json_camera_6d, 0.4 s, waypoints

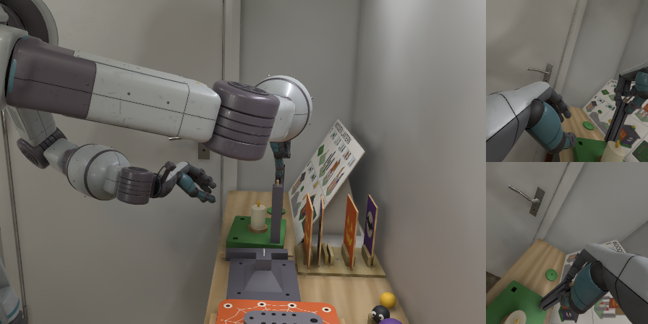R 108 19 1425, 1 95 32, 13 -32 94, 9, tips 22 37 153, 24 77 154, 9 56 78. L -97 85 1408, 77 48 43, 10 57 -82, 33, tips 21 -31 153, 30 -85 155, 6 -85 154. Base. Camera 1414, 2 -96 -27
{"right": {"position": [0.108, 0.019, 1.425], "rotation": [-0.991, -0.033, 0.131, 0.135, -0.320, 0.938], "gripper": 0.009, "thumb": [0.022, 0.037, 0.153], "index": [0.024, 0.077, 0.154], "middle": [0.009, 0.056, 0.078]}, "left": {"position": [-0.097, 0.085, 1.408], "rotation": [0.633, -0.672, -0.384, 0.103, 0.565, -0.819], "gripper": 0.033, "thumb": [0.021, -0.031, 0.153], "index": [0.030, -0.085, 0.155], "middle": [0.006, -0.085, 0.154]}, "base": [0.000, 0.000, 0.000]}

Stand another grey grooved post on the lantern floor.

{"right": {"position": [0.108, 0.025, 1.427], "rotation": [-0.991, -0.033, 0.131, 0.135, -0.320, 0.938], "gripper": 0.000, "thumb": [0.024, 0.050, 0.149], "index": [0.025, 0.065, 0.151], "middle": [0.009, 0.056, 0.078]}, "left": {"position": [-0.097, 0.085, 1.407], "rotation": [0.633, -0.672, -0.384, 0.103, 0.565, -0.819], "gripper": 0.034, "thumb": [0.022, -0.031, 0.153], "index": [0.030, -0.085, 0.155], "middle": [0.006, -0.085, 0.154]}, "base": [0.000, 0.000, 0.000]}
